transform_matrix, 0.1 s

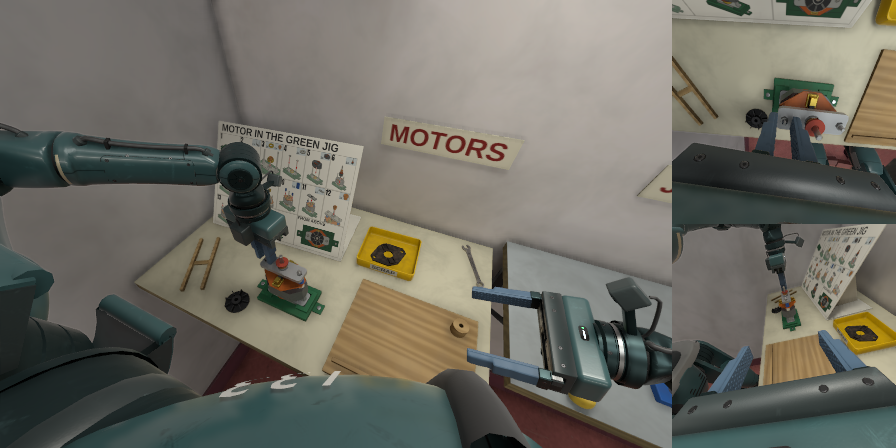R 340 -85 199, 1 95 -31, 100 -1 0, 92. L 358 308 135, 0 0 -100, -13 -99 0, 19. Base. Head 24 44. Camera 104 34 556, 66 29 -69, 41 -91 0
right matrix: 0.006 1.000 0.006 0.340 0.310 -0.007 0.951 -0.085 0.951 -0.004 -0.310 0.199; gripper: 0.092
left matrix: 0.991 -0.130 -0.003 0.358 -0.130 -0.991 -0.002 0.308 -0.002 0.002 -1.000 0.135; gripper: 0.019
base: 0.000 0.000 0.000
head: 0.421 0.768

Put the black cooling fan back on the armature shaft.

right matrix: 0.006 1.000 0.006 0.340 0.309 -0.007 0.951 -0.085 0.951 -0.003 -0.309 0.199
left matrix: 0.994 0.105 -0.002 0.357 0.105 -0.994 -0.002 0.309 -0.002 0.002 -1.000 0.159; gripper: 0.059
head: 0.420 0.766
